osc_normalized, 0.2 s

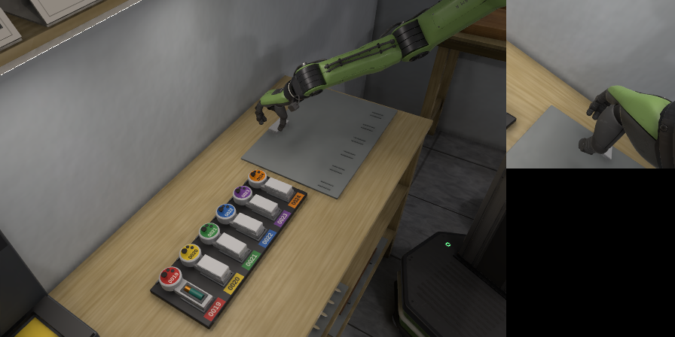R 469 -580 102, 0 -9 -100, 39 -92 9, 46, tips 15 16 124, 23 78 126, 6 77 125, -10 40 66. Base. Camera 1050 278 918, -36 -62 -70, -83 55 -5

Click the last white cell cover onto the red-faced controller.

[0.000, 0.000, 0.000, 0.000, 0.000, 0.000, 0.03, 0.000, 0.000, 0.000, 0.000, 0.000, 0.000, 0.000, 0.000, 0.000, 0.000, 0.000, 0.000, 0.000, 0.000, -0.142]
